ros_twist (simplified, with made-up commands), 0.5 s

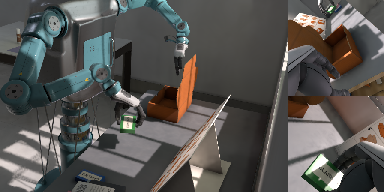R 416 -210 108, 0 0 -100, 89 46 0, 50, tips 15 13 124, 21 78 125, 4 79 125. L 366 366 112, 11 -6 -99, -34 94 -9, 18, tips 15 -24 124, 15 -69 125, 6 -44 74. Base. Camera 991 -1230 763, -41 81 -42, 88 47 5

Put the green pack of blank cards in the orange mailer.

right_twist: {linear: {x: -0.005, y: 0.205, z: 0.044}, angular: {x: 0.00, y: 0.01, z: 0.69}}
right_gripper: {position: 0.035}
right_thumb: {thumb_x: 0.000, thumb_y: 0.000, thumb_z: 0.000}
right_index: {index_x: 0.000, index_y: 0.000, index_z: 0.000}
right_middle: {middle_x: 0.000, middle_y: 0.000, middle_z: 0.000}
left_twist: {linear: {x: 0.000, y: 0.000, z: 0.000}, angular: {x: 0.00, y: 0.00, z: 0.00}}
left_gripper: {position: 0.017}
left_thumb: {thumb_x: 0.000, thumb_y: 0.000, thumb_z: 0.000}
left_index: {index_x: 0.000, index_y: 0.000, index_z: 0.000}
left_middle: {middle_x: 0.000, middle_y: 0.000, middle_z: 0.000}
cmd_vel: {linear: {x: 0.000, y: 0.000}, angular: {z: 0.000}}
